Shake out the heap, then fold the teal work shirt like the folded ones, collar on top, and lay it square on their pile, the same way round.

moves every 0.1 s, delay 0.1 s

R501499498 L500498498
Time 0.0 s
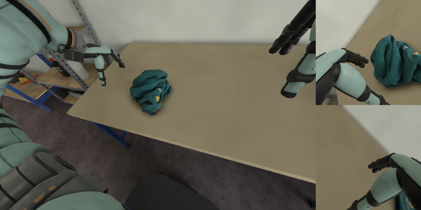C554 R544528281500600500543500590081t513490603i518589604m503590605e601494228 L458553322500600500457500410080t513510603i518411604m503410605e381539283 E527539

E491499
E469498
R500498499 E437496
E405493
E378491
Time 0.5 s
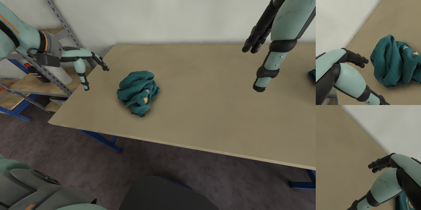C554 R534528286500600500528500596081t513490603i518589604m503590605e600494243 L443553314500600500472500404080t513510603i518411604m503410605e374538262 E517539

E363490
E360490
E371491
E394493
E426495
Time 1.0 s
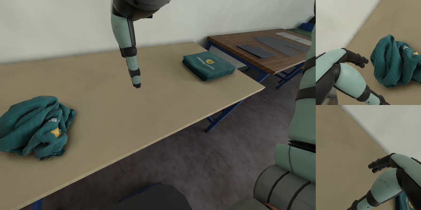C551 R489529292500600500460500592081t513490603i518589604m503590605e566495300 L401554255501600500540500408080t513510603i518411604m503410605e380539171 E476536

hold
hold
hold
hold
hold
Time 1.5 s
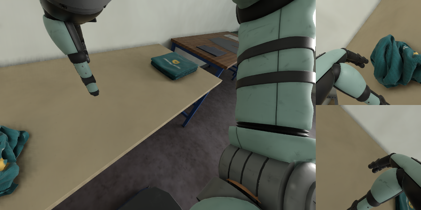C548 R476529288500600500443500582081t513490603i518589604m503590605e551496311 L397555234501600500556500417080t513510603i518411604m503410605e393540149 E465535

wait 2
E506500
E524502
E552505
E584508
E613510
E635512
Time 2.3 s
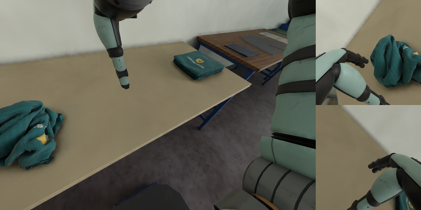C552 R492528293500600500465500594081t513490603i518589604m503590605e570494297 L402554260501600500535500406080t513510603i518411604m503410605e378539177 E479536

E648513
E651514
E644513
E627512
E602509
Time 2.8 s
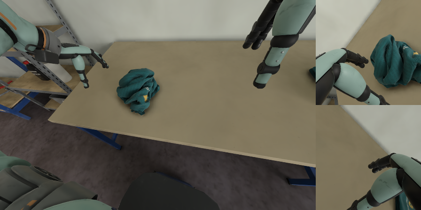C555 R541528283500600500539500592081t513490603i518589604m503590605e601494232 L454553321500600499461500408080t513510603i518411604m503410605e379538278 E524540

E569506
hold
hold
hold
hold
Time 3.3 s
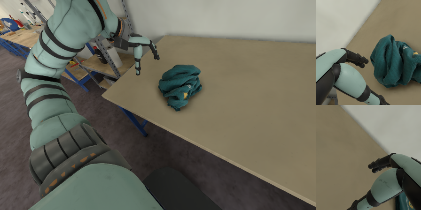C553 R556528269500600500564500576081t513490603i518589604m503590605e598494203 L484554331500600499435500424080t513510603i518411604m503410605e400539313 E542542

hold
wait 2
L504502495500501500500t500495501i500505501m500505500
L509507492500503500500t500490501i500510501m500511500
L514513489501505500500t500489501i500512501m500512500
L517518486501507500500t500487500i500512500m500512500
